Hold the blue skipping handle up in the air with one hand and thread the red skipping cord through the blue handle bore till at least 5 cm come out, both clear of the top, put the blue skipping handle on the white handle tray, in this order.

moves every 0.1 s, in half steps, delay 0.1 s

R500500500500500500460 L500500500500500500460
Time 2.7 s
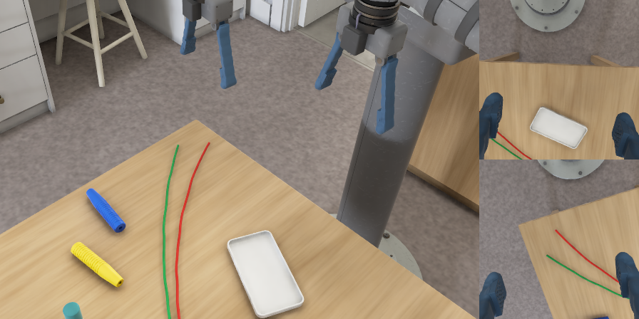C544 R490659478500600500561500421124e471601559 L552642430500600500561500421124e613592374

R500500500500518500460 L497502500500496500460
R500500500500546500460 L496504499500492500460
R500500500500580500500 L488510499500482500500
R500500500500608500500 L483516500500470500460
R500500500500626500460e501538496 L478520499500460500460
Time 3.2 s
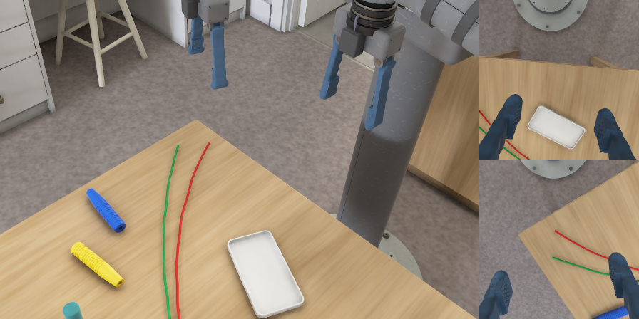C544 R490658478500600500533500406098e471603559 L551643429500600500567500426084e612593374

R500500500500634500460e502542494 L476522499500454500460
R500502500500634500460e503542492 L474522498500454500460
R500500500500634500460e503538492 L473524500500452500460
R500500500500634500500 L473524500500452500469
R500500500500636500463e502524494 L473524500499452502500
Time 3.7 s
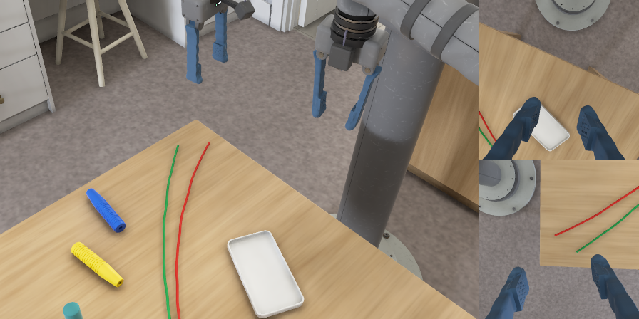C544 R490658478500600500437500422060e472611558 L545648429501600500588500453037e607597375

R500500500500636500500e501508496 L474524498499454502500
R500500500502636501500e501500498 L474524498499454502500
R500500500502634501500e501500498 L474522498500454500500
R500500500500634500500e500502500 L473522500500452500500
R500500500500634500500e499500502 L473524500500452500500
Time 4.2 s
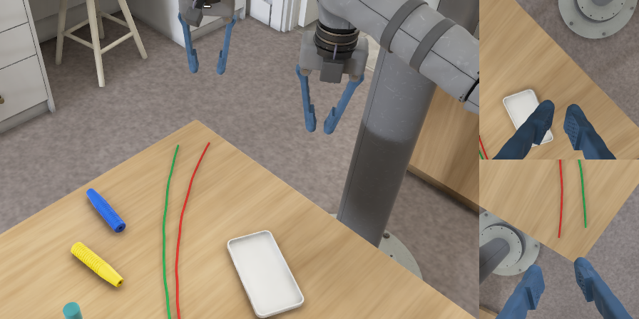C544 R490659478500600500401500515036e472614557 L539653429501600500599499487013e603602376

R500500500500636500500e499498502 L473524500499452502500
R500500500500630500500e500500500 L473524500499454502500
R500500500500620500500e500498500 L474524498499454502500
R495502494497598500500e500504500 L474524498500454500500
R486506485494572501500 L474524498502452501500
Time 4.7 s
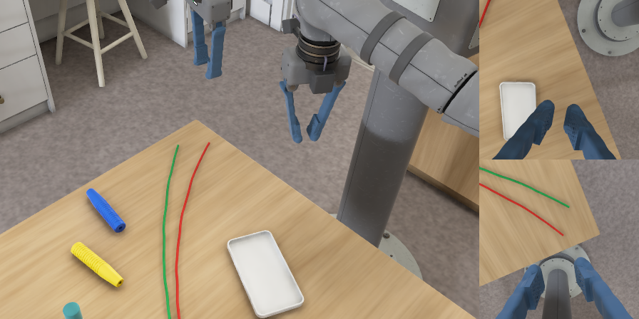C544 R490659478500600500457500590036e472614557 L533658429500600500597500524013e598608378

R470512470492554501500 L474524498502452501500
R453520452490544503500e503510482 L473524500499452502500
R440526437489540504500 L473524500499454502500
R433530430489540504500 L473524500500454500500
R430534427489540504500e507516460 L474524498500454500500
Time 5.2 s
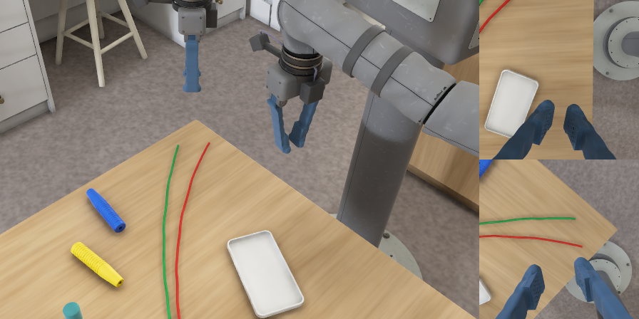C544 R481662469498600494497506600036e472616554 L527664428500600500582500557013e594614380

R428536426489540504500e507514458 L473522500500452500500
R428540429489540504500e510514457 L474522498499452502500
R430542430488540506500e511512456 L474524498499452502500e484516511
R432548431488540506500e512514454 L474524498499454502500
R432550431488540506500e513510452 L474524498500454500500
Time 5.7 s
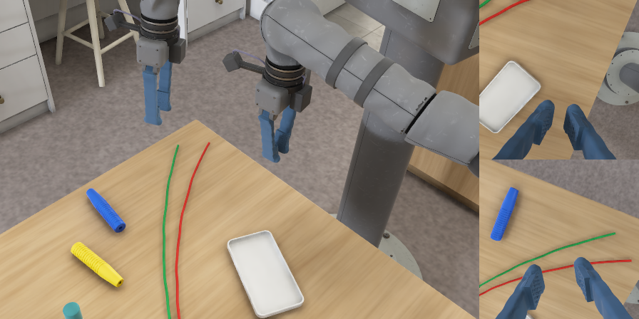C544 R465671453493599488527513595036e474619544 L522669428500600500556500583013e590619383

R433554432488540506500e517520450 L473524500500454500500e484508511
R436560435488540506500e520518447 L473524500500452500500e484506511
R440566440486540505500e522524447 L473524500499452502500
R443570442486540505500e525526446 L474522498499452502500e486508509
R448576449488540506500e527528448 L474522498499454502500e486506509
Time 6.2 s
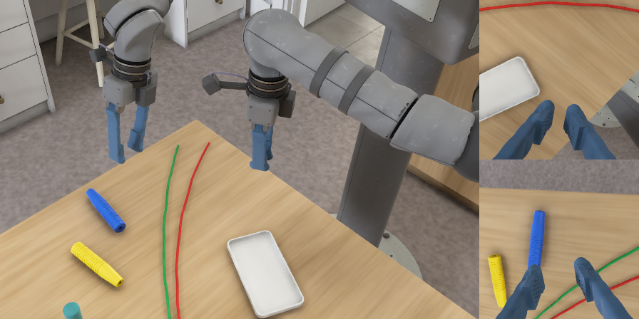C544 R451683439486598484555522581036e478622532 L516674428500600500522500597013e587621386

R455580454488538506500e530532450 L476522499500456500500
R465570464491532506500 L478520499502462501500
R475554476492526504500 L484514501502472501500e492508507
R485534486495516504500 L491508498499484502500
hold
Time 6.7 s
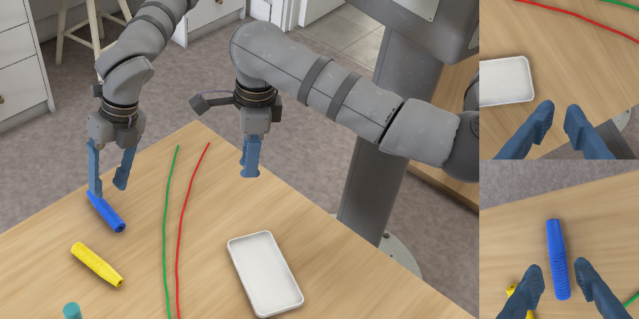C544 R443698431479596482573528563036e485628521 L511678428500600500493500600013e584624388

L497500500
R501502498499500502500
R500500500
R500500500
R498508499
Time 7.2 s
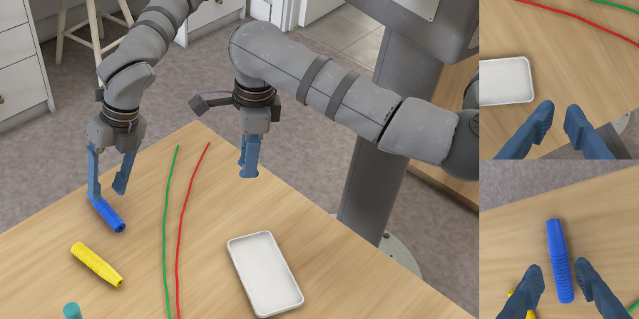C544 R442700430478596481573529561036e485630521 L510678428500600500492500600013e583623388

R496520495
R494536491
R491548488500502500500
R491546488
R492538494
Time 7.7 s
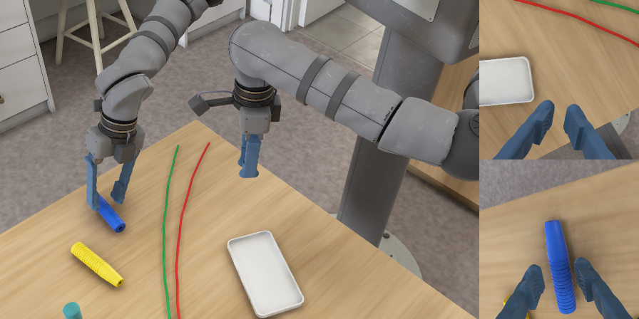C544 R441706429478596481574529561036e488632517 L510678428500600500492500600013e583623388

R495522496
hold
hold
R498504499500500500478
hold
hold
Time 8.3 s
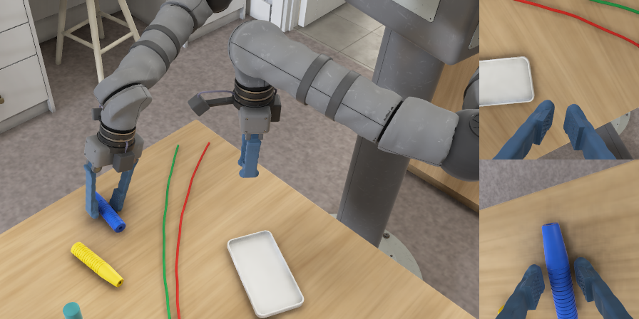C544 R440710428478596482574529561036e490634514 L510678428500600500492500600013e583623388

hold
hold
R502502501
hold
hold
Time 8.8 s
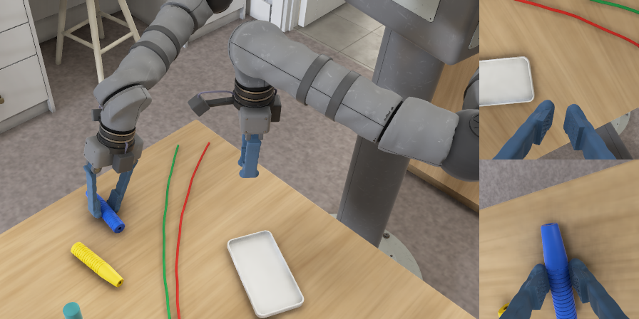C544 R440710428478596481574529561023e491634514 L510678428500600500492500600013e583623388

hold
R502486504 L496502499500494500500
R504468508498500499500 L488504499500488500500
R511438518496502495500 L478506499500476500500e486498509
R522420534493506490500 L470508497500468500500e479492512
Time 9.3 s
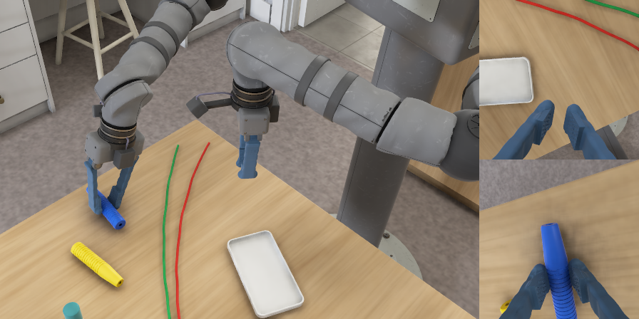C544 R441707429478596481574529560023e489633516 L509679427500600500487500599013e583623389

R536416552487510480500 L462510497500462500500
R546426569483514472500 L460514497500458500500
R553442580477518468500 L457516498500456500500e473504522
R558458586475520466500e472520641 L458516496500456500500e473498520
R560470590474520465500 L460516497499456502500
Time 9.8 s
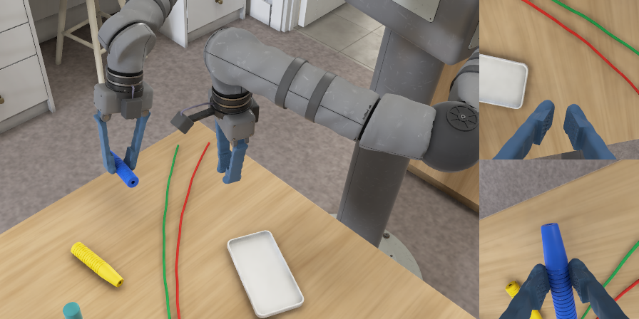C544 R450691442490595471584524549023e479631538 L501682427500600500458500591013e577623393

R562478591472520467500 L461516496499456502500
R562486594470520467500 L461518496499456502500e475506524
R562492594468520469500 L461520496500456500500e474500525
R562496594467520470500 L462522497500456500500e474502525
R560500593468518473500 L462522497499456502500e475502526
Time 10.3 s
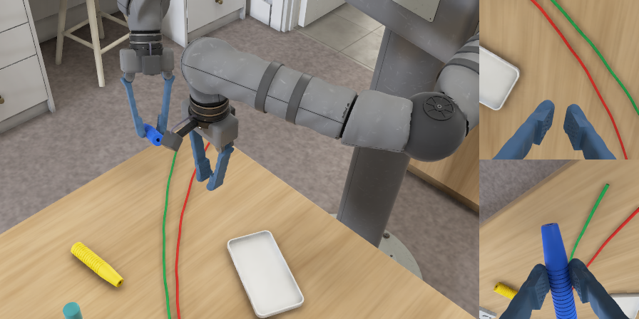C544 R463687462505587451594512531023e479640571 L492686426500600500430500572013e571624398

R557504590466518475500 L465526496499456502500e476502525
R555504584467518478500 L464526498499458502500
R542504567473514482500 L467530498500456500500
R531502546481510488500 L468530499500456500500
R516502525 L472534497500456500500
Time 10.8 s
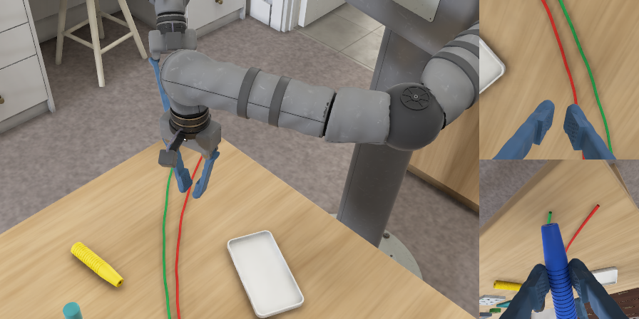C544 R475688480510572431599502516023e492646602 L484691425501600500410500544013e565625404

R507500510 L475534496499458502500e484510525
R500500503498500499500 L477536498499458502500e485510524
R500500500 L481536498499460502500
L486528499499468502500
L491520498499478502500
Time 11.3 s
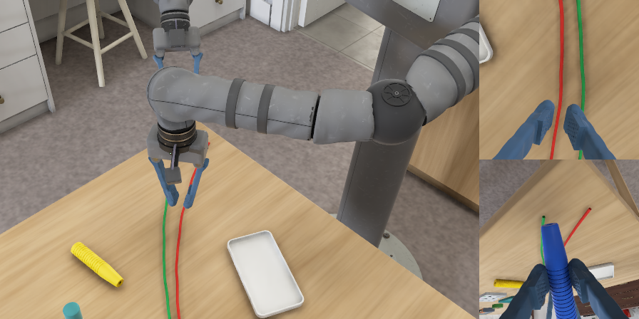C544 R476688482511569429599500515023e495645608 L479699425500600500401500513013e561628411

hold
L497504500500496500500
hold
L500500500
hold
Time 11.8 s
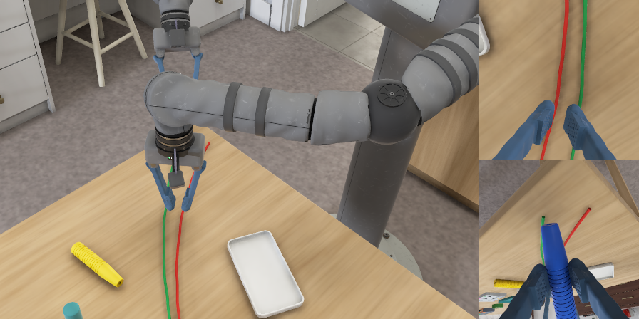C544 R476688482511569429599500515023e495645608 L478701425500600500400500506013e560629413

L500502500
L503512502500498500500
L505524506e503508500
L505538506500498500500e503510502
L504548505500498500500e501516506
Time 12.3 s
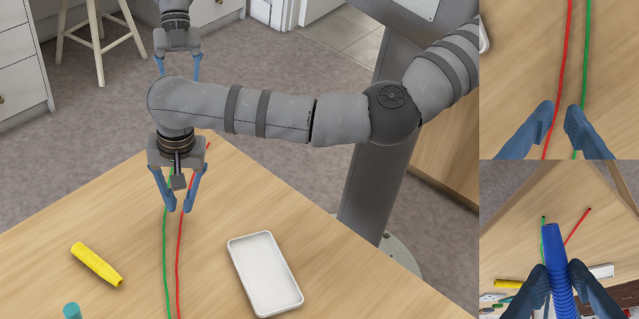C544 R476688482511569429599500515023e495645608 L479703425500600500400500505013e561630413

L502546504
L500536503500498500500
L500524500
L502516501
L500508500
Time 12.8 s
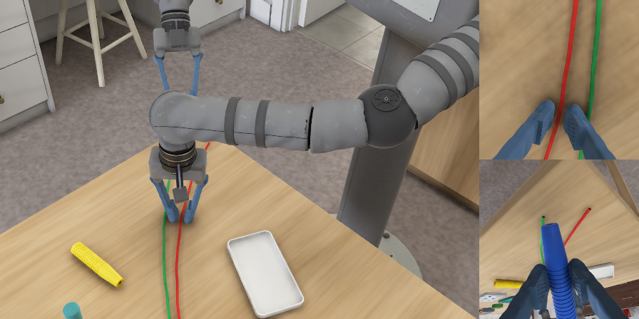C544 R476688482511569429599500515023e495645608 L479712426500600500400500504013e561633415

hold
hold
L500504500
L500506500500500500494
L500506500500500500494
L500506500500500500494
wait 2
L500504500500500500495
hold
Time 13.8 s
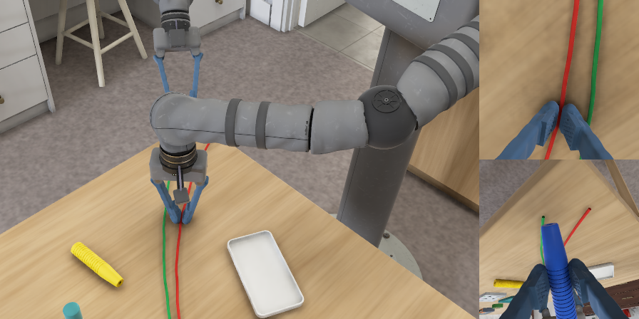C544 R476688482511569429599500515023e495645608 L479712426500600500400500504003e561634415

hold
hold
hold
L500502500
R500500497 L500496500
L500486500
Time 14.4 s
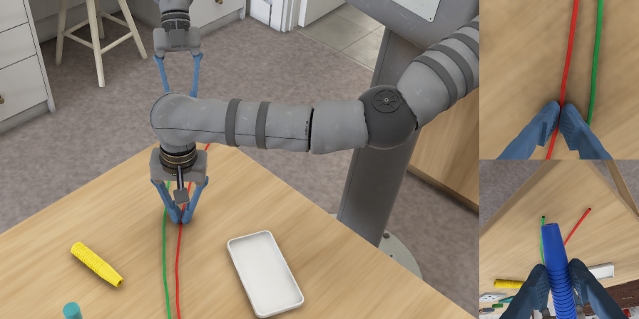C544 R476688482511569429599500515023e495645608 L479712426500600500400500504001e561634415

R500498493 L500466500
R502498491 L500446500
R502498487 L501424498
R502500487 L502406497500498500500
R502500487 L502392497501496498500
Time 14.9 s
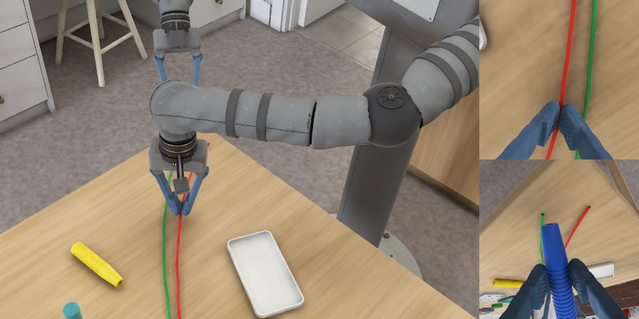C544 R476688480511569429599500515023e495646606 L479704426500600500400500504001e561630412

R501500488 L504386495501494498500
R502498487 L503382492501492498500
R502498487 L507382490500490500500
R502498487 L508382486500490500500
R502498487 L509384484501488498500
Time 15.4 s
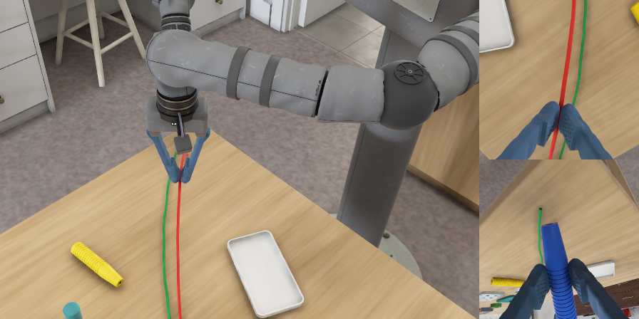C544 R477688477511569429599500515023e494648604 L480679425499600500400499499001e562615406

R502500487 L512384481501488498500
R502500487 L515386474500488497500
R502500487 L520394467498490499500e514438485
R502500487 L522404464500490500500
R502500487 L521420466500492500500
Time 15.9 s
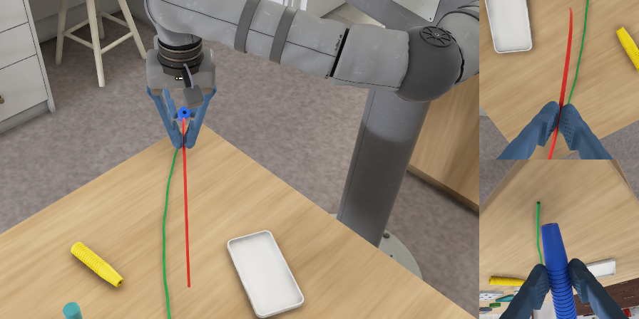C544 R477687474511569429599500515023e493649601 L483654419500600500400500490001e564600402

R501500488 L520436467501492498500
R500498490 L515456474
R500498493 L510474480
L506488489
hold
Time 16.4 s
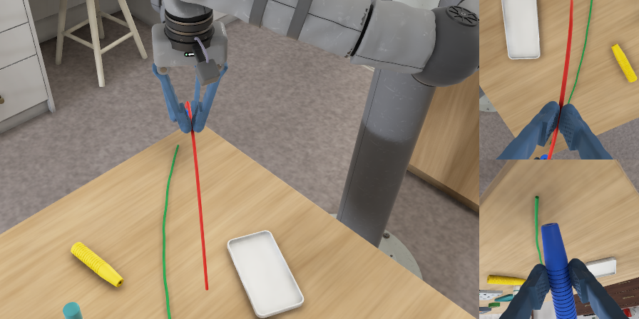C544 R478687472511569429599500515023e493650599 L487640413500600500401500485001e567592399

L500498500
hold
hold
hold
hold
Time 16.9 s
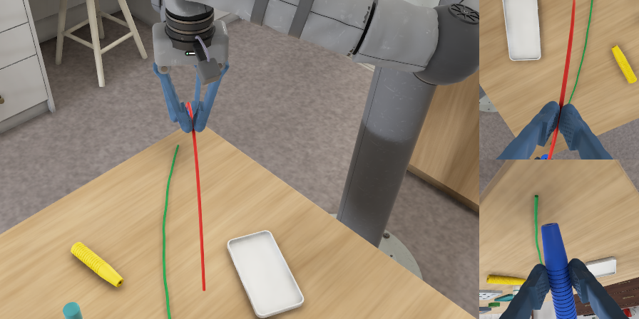C544 R478687472511569429599500515023e493650598 L487640412500600500401500485001e568591399

hold
hold
R502494497498502499500
R503488492496504499500
R507480488494504498500
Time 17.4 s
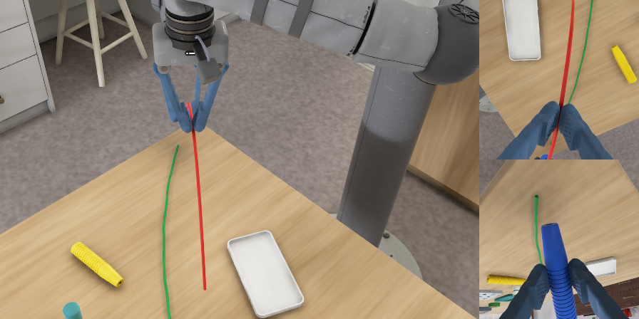C544 R478687472511569429599500515023e493650599 L487640412500600500401500486001e568591399

R508476483493504500500
R506478485
R504484488
hold
hold
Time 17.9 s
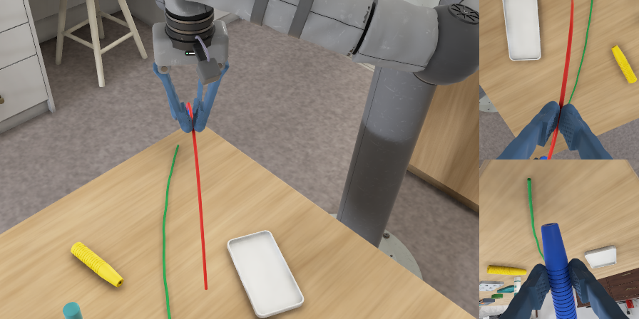C544 R479683469509566426599500512023e493651598 L487640412500600500401500486001e568591399

hold
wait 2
R500498497
R499494494
R499490494500498500500
R500488490
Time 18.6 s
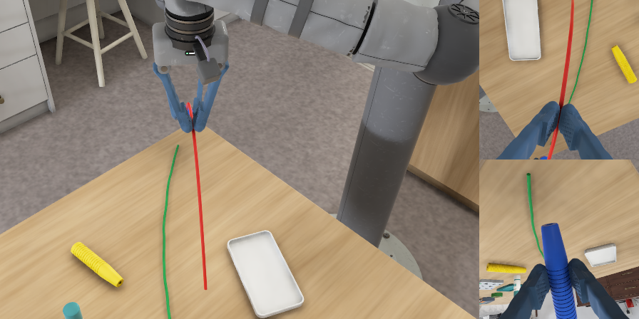C544 R479682468509566426599500512023e493651597 L487640412500600500401500486001e568591399

R501484488503498500500
R503480482504500501500
R503472480504500501500 L500500503
R503462480507500500500 L498500513
R502452481509500502500 L496500525
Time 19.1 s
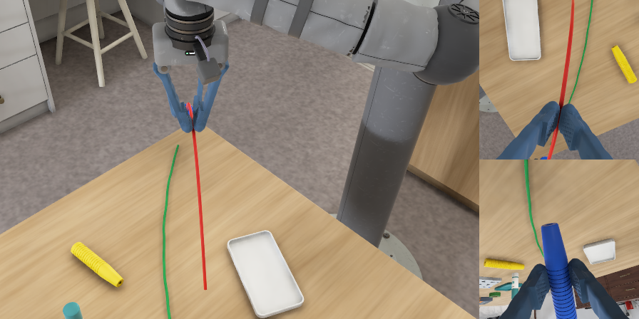C544 R479677465510568427599500513023e490650593 L487640413500600500401500485001e568591399

R501444486512498501500 L494500538
R500438490513498502500 L492500547
R500434493516498502500 L493500552
R500434493519500502500 L492500554
R500434493525500504500 L493500552
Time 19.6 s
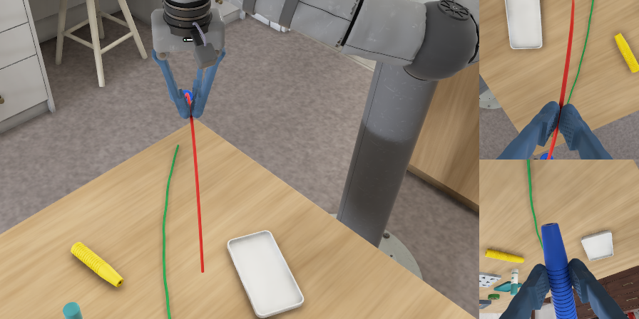C544 R480665462509575434599500514023e483643585 L485640422500600500401500486001e565591402

R499434492530500503500 L492500554
R502436491536500505500 L492500551
R502440491541500506500 L492500547
R502446491542500507500 L493500542
R502454491542500507500 L495500536
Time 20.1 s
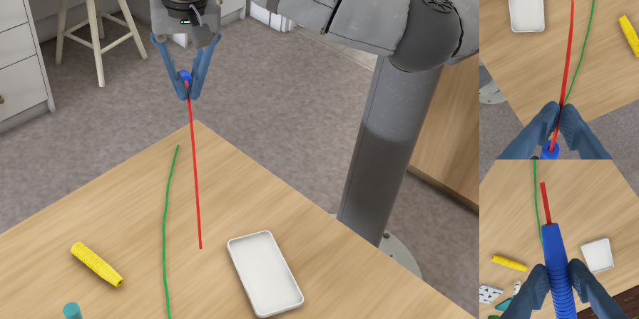C544 R480651460507589455599500514023e474626569 L484640433500600500401500486001e561592406

R500464493535500506500 L497500528
R501474496526500505500 L498500519
L497500510
hold
L499500502
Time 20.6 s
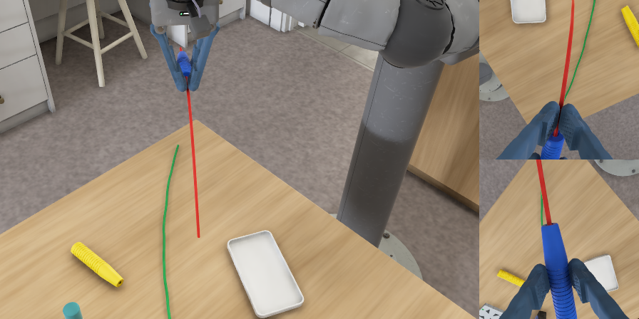C544 R480644459503597475599500514023e472610554 L483640438500600500401500486001e559592409

hold
hold
L500500500500498500525
hold
hold
hold
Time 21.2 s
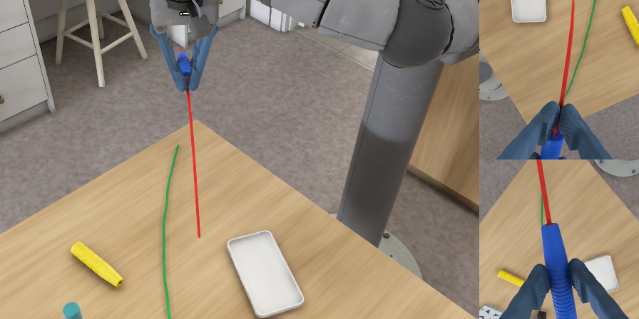C544 R480644459503597475599500514023e472610554 L483640438500600500401500485001e559592409

hold
hold
hold
hold
L502494494
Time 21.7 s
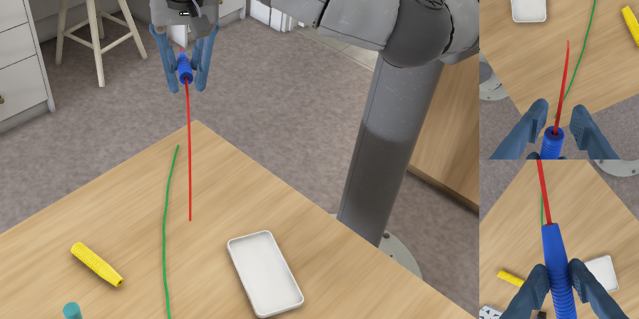C544 R480645459503597475599500514023e472610554 L483640438500600500401500485026e559592409

L502484484
R506500495502500501500 L508472463
R518500486503498502500 L516460439
R541502468504498505500 L528462416
R568504449506496509500 L540474400e550488447
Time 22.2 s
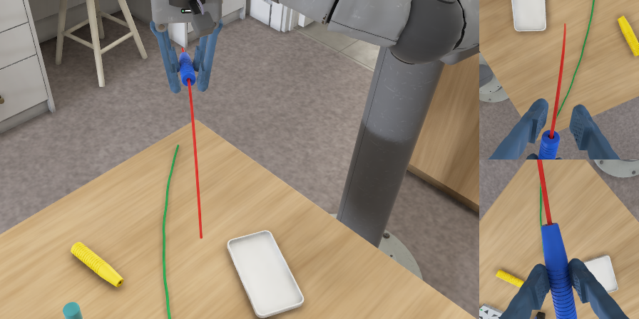C544 R482645457503597476599501515023e472609552 L485635431500600500401500485026e561589407

R589506432506494515500 L549488392e557498440
R600510423508494516500 L552496387e561502438
R602514417505494516500 L554500385
R602518414505494516500 L554500385
R600524413505494516500 L554500385
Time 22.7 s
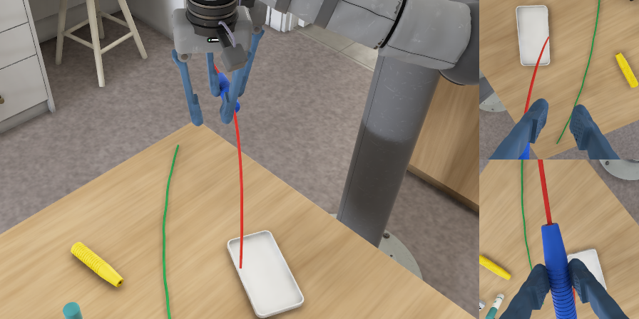C544 R502647442493598481598511519023e476606532 L495632407500600500401500485026e574587394

R597530410505494516500 L554500385
R588540409505494516500 L554500388
R581550406505492516500 L552500391
R571562406505492516500 L545500406
R558574406504492518500 L534500428
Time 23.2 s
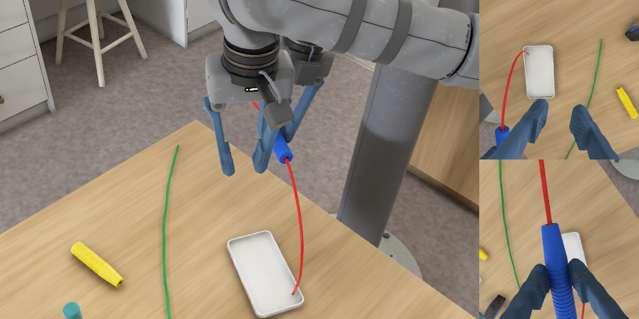C544 R522655422481597486595522524023e491603505 L507632382500600501401500485026e587586385

R539586412502494517500 L521500456
R521596416502494517500
R500606423502494514500
R483612432502494511500
R466614442500496507500e556556472
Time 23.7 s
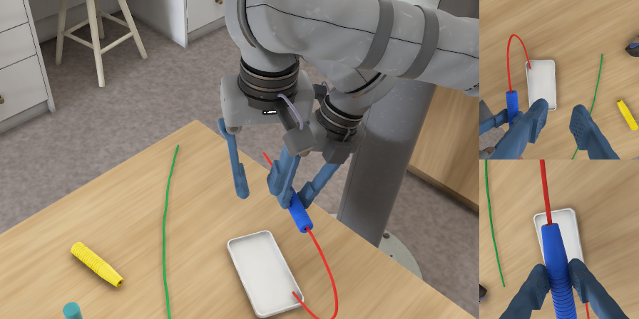C544 R528676403470595489590532530023e511610487 L511632374500600500401500485026e591586383

R453612452e547554480
R452598464
R460574477
R472546487
hold
